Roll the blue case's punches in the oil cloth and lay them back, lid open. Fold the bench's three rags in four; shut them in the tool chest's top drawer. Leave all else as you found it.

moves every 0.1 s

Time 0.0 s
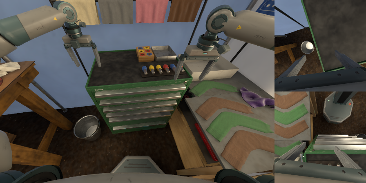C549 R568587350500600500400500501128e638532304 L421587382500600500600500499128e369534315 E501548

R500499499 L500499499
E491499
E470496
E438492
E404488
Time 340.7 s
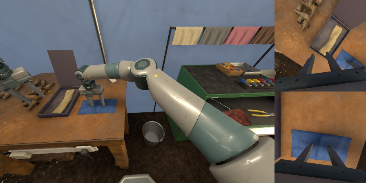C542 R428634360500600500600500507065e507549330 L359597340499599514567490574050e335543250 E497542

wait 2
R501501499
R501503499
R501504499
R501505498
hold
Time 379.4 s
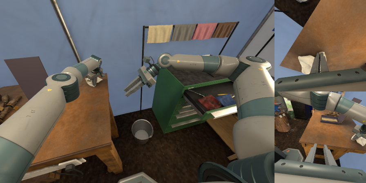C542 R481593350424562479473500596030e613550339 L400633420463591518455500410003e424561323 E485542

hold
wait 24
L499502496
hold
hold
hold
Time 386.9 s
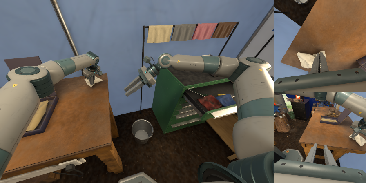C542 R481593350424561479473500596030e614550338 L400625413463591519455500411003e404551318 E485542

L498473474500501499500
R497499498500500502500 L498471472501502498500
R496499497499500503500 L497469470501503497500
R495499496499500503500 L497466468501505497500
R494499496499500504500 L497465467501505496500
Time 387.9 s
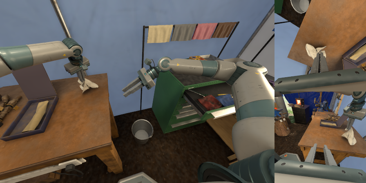C542 R479593349419554477473500596030e615555338 L398599389472592526446507416003e375533299 E485542

R494499496 L498463467502506497500
R494499496499500504500 L497464466501506496500
R493499496499500504500 L497464466501505497500
R492499495499500505500 L496464465500505497500e479482472
R490499494499500505500 L496464464500505498500
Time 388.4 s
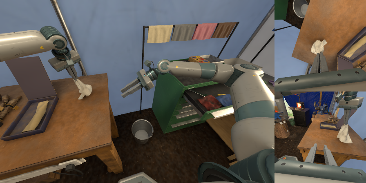C542 R477593348416549477473500596030e614558338 L398587378477593530441511420003e364526288 E485542

R489499494499500506500 L495463463500505498500
R488499494499500506500 L494464463499505499500
R488499494498500506500 L493464462499504499500
R488499494498500506500 L493464463499504499500
R488500494498500506500 L494464462499505499500
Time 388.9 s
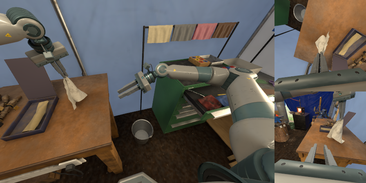C542 R472593346413542475473500596030e613563339 L395572363481593531436512425003e357520276 E485542

R488499495499500506500 L494463463500505499500
R488499495499500506500 L494463462500505499500
R489499494499500506500 L494463463500505499500
R488499494498500506500 L493464462499504499500
R487499494498501507500 L494465462499505498500e490489472
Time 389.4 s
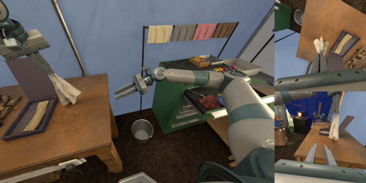C542 R467593344410534475473500596030e611568340 L393559349485593532431513429003e352516264 E485542

R484498493498500508500 L493467462499505498500
R481498492498500509500 L493469462499505498500
R477497490497500510500 L493472462498505499500
R475497490497500511500 L493473462498505499500
R474497489497500511500 L493475462498505499500
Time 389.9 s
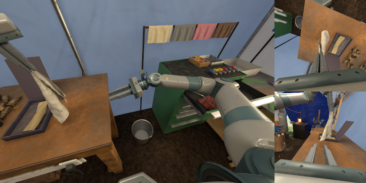C542 R460592342406524474473500596030e606577340 L390548337488594532427514433003e348513253 E485542

R474497489497501511500 L493475463498506498500
R477497490497501510500 L494479467
R482497492498501508500 L495483473498504499500
R489498495 L497489482
R495498497500500503500
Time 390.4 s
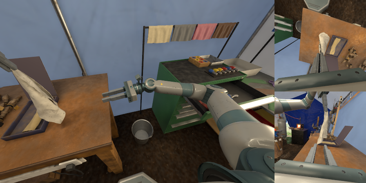C542 R452591339404511474474500596030e600588340 L388541325492595530423514437003e345513245 E485542

hold
hold
hold
hold
hold
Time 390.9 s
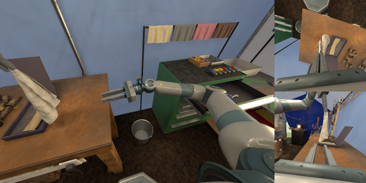C542 R451591338404510474473500596030e599589340 L388540324492595530423513437003e345513245 E485542

L502499499
R502500499 L503499499
hold
hold
hold
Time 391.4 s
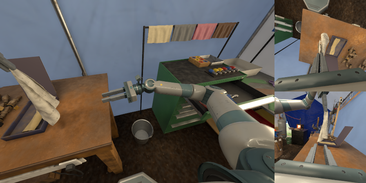C542 R452592338404510474473500596030e600589340 L388540324492595530423513437003e345513245 E485542

hold
hold
hold
hold
hold
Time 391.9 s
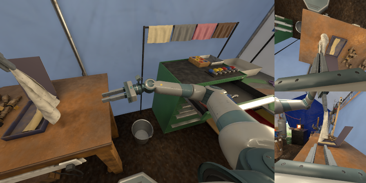C542 R452592338404510474473500596030e600589340 L388540324492595530423513437003e345513245 E485542

hold
hold
hold
hold
hold
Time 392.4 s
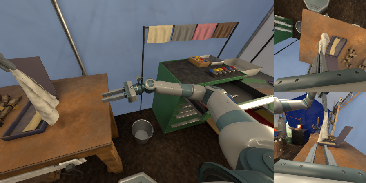C542 R452592338404510474473500596030e600589340 L388540324492595530423513437003e345513245 E485542

hold
hold
hold
hold
hold
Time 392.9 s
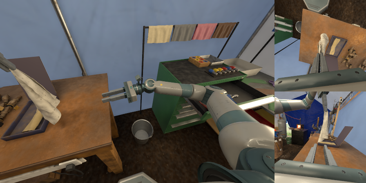C542 R452592338404510474473500596030e600589340 L388540324492595530423513437003e345513245 E485542

hold
hold
hold
hold
hold
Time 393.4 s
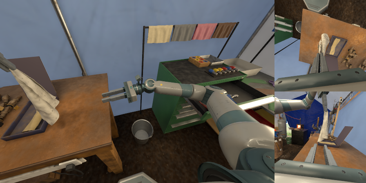C542 R452592338404510474473500596030e600589340 L388540324492595530423513437003e345513245 E485542

hold
hold
R499500498499500502500 L505494500
R497501497499500504500 L509490501
R494502494498500507500 L515482503e510485510
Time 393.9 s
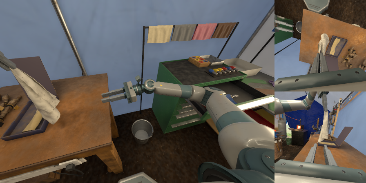C542 R451592338404509473473500596030e599591340 L389540325492595530423513437003e346512245 E485542

R492503493497500509500 L520477505
R490504492497500511500 L523473505
R490505492496500512500e483548481 L525472505
R490505492497500513500 L525472505e519474513
R489505492496500513500 L525472506e521470509
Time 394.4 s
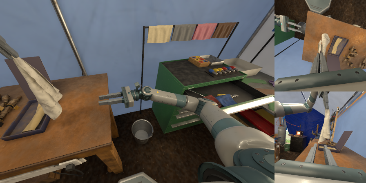C542 R447594335404493473473500596030e594606334 L398529327492595530423513437003e351504250 E485542

R488506492496501513500 L526472506e522470509
R486507491496501514500 L527473506e523473512
R484508490496501514500 L529475507
R481509490496500515500 L530477508
R480509490496500515500 L530478508e525476513
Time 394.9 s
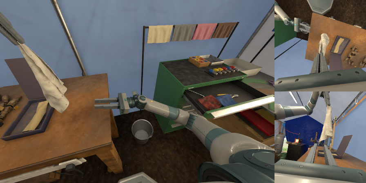C542 R442597333406477474473500596030e584626322 L407521330492595530423513437003e360493255 E485542

R480509490496500515500 L530479507e526473508
R483507490497501513500 L526481506e523476505
R487505492497501511500 L522485504
R492503494 L514490503
hold
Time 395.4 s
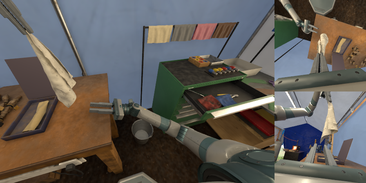C542 R435600329412460476473500596030e570640310 L416514333492595530423513437003e368485257 E485542

hold
hold
hold
hold
hold
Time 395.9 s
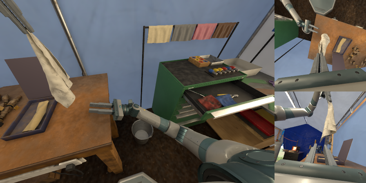C542 R435600329412459476474500596030e570641309 L417514333492595530423513437003e368485257 E485542

hold
hold
hold
hold
hold
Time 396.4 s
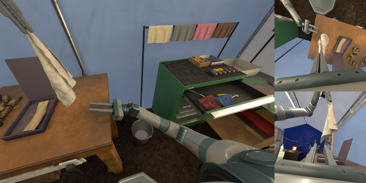C542 R435600329412459476474500596030e570641309 L417514333492595530423513437003e368485257 E485542

hold
hold
hold
hold
hold
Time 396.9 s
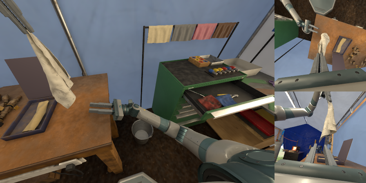C542 R435600329412459476474500596030e570641309 L417514333492595530423513437003e368485257 E485542

hold
hold
hold
hold
hold
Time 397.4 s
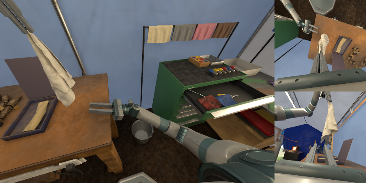C542 R435600329412459476474500596030e570641309 L417514333492595530423513437003e368485257 E485542

hold
hold
hold
hold
hold
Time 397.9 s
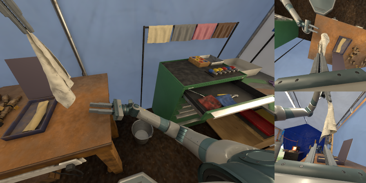C542 R435600329412459476474500596030e570641309 L417514333492595530423513437003e368485257 E485542

hold
hold
hold
hold
hold
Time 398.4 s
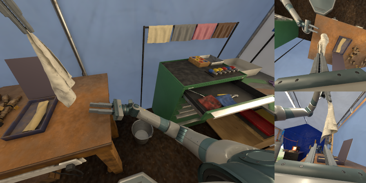C542 R435600329412459476474500596030e570641309 L417514333492595530423513437003e368485257 E485542

hold
hold
hold
hold
hold
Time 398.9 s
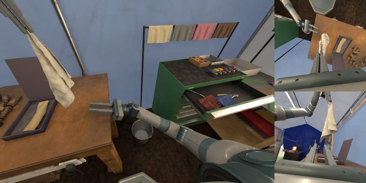C542 R435600329412459476474500596030e570641309 L417514333492595530423513437003e368485257 E485542

hold
hold
hold
hold
hold
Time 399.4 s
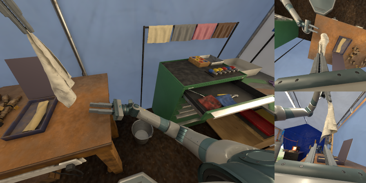C542 R435600329412459476474500596030e570641309 L417514333492595530423513437003e368485257 E485542

hold
R494497498500500502500
R487493497499500504500
R477489494499500507500
R469485493498500508500
R466483491498500508500
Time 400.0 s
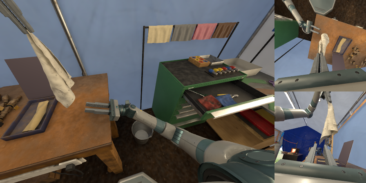C542 R429597328414454476473500596030e562643307 L417514333492595530423513437003e368485257 E485542

R466482491498500507500
R469482492499500505500
R472482493499500504500
R475481493
R476482493
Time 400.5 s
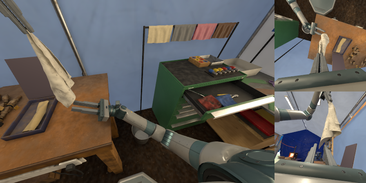C542 R417591326418448477473500596030e547644305 L417514333492595530423513437003e368485257 E485542

R480484493
R484488495
R491492496
R496495498
hold
